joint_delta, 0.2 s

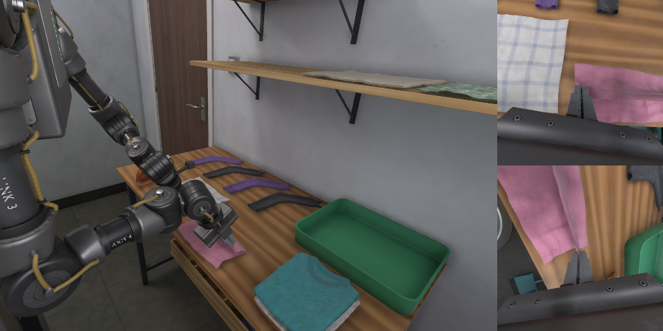R joints -6 -2 -22 103 22 -66 -104, 456 -127 70, 49 10 -86, 84 18 50, 2. L joints 28 21 -85 103 6 -87 81, 412 88 71, 50 10 -86, 6 -100 -8, 2. Torso joints 935. Base. Camera 183 -663 585, 47 78 -41, 87 -49 5

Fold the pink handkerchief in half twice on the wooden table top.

R484501502498493518506499 L507499468493507503519498 B500500500
